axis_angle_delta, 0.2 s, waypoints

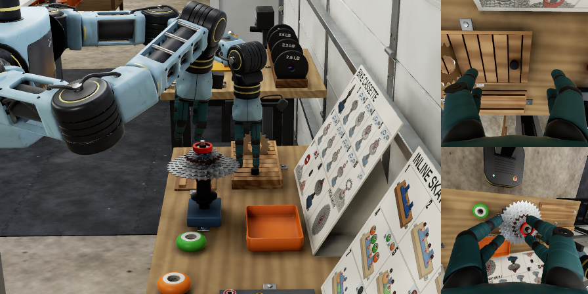R 418 -112 225, -16 27 -95, -8 95 29, 36, tips 19 -26 131, 19 26 131, -19 26 131, -19 -26 131. L 538 120 81, 0 0 -100, 0 -100 0, 112, tips 18 66 131, 19 -66 131, -19 -66 131, -19 66 131. Base. Camera 502 -1459 682, -1 94 -35, 100 1 -2

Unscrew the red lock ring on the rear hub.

right position: 1.7 2.3 1.1; rotation: -0.85 -0.42 -0.31 13.0; thumb: 0.0 0.1 0.0; index: 0.0 0.0 0.0; middle: 0.0 0.0 0.0; ring: 0.0 0.0 0.0
left position: 0.0 0.0 0.0; thumb: 0.0 0.0 0.0; index: 0.0 0.0 0.0; middle: 0.0 0.0 0.0; ring: 0.0 0.0 0.0
base: 0.0 0.0 0.0
